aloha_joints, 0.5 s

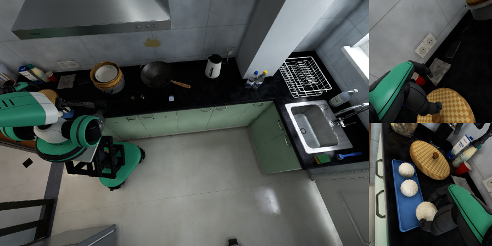R joints 65 -11 -88 84 37 -62 36, 322 299 431, 1 3 -100, 46 89 3, 42, tips 20 20 125, 21 77 126, 4 77 125, -10 40 66, -21 39 60. L joints -4 40 49 114 69 -87 -25, 398 496 567, 18 -4 -98, -96 21 -19, 61, tips 15 -9 124, 23 -85 126, 6 -85 125, -10 -41 66, -22 -39 60. Torso joints 267. Base. Camera -221 -805 1617, 40 3 -92, 10 -100 1
[-0.062, 0.696, 0.850, 1.982, 1.196, -1.523, -0.439, 0.63, 0.015, -0.009, 0.124, 0.023, -0.085, 0.126, 0.006, -0.085, 0.125, -0.010, -0.041, 0.066, -0.022, -0.039, 0.060, 1.131, -0.193, -1.535, 1.474, 0.653, -1.079, 0.621, 0.44, 0.020, 0.020, 0.125, 0.021, 0.077, 0.126, 0.004, 0.077, 0.125, -0.010, 0.040, 0.066, -0.021, 0.039, 0.060, 0.267, 0.000, 0.000, 0.000]

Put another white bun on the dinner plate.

[-0.063, 0.694, 0.850, 1.984, 1.195, -1.523, -0.439, 0.63, 0.015, -0.009, 0.124, 0.024, -0.085, 0.126, 0.006, -0.085, 0.125, -0.010, -0.041, 0.066, -0.022, -0.039, 0.060, 1.362, 0.031, -1.463, 1.642, 0.888, -1.115, 0.630, 0.41, 0.020, 0.022, 0.125, 0.021, 0.077, 0.126, 0.004, 0.076, 0.125, -0.010, 0.040, 0.065, -0.021, 0.039, 0.060, 0.267, 0.000, 0.000, 0.000]
